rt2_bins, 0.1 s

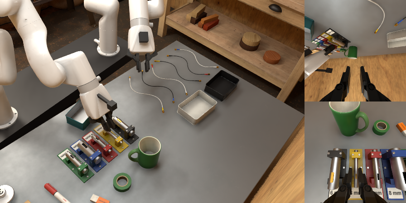R 499 -144 891, 60 -5 -80, -8 -100 0, 13. L 469 91 1011, 57 -54 -61, 65 76 -7, 23. Camera 964 -620 1736, -35 58 -73, 80 60 9

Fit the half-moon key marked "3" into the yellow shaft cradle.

0 128 129 128 130 153 127 235 128 128 128 128 128 128 191
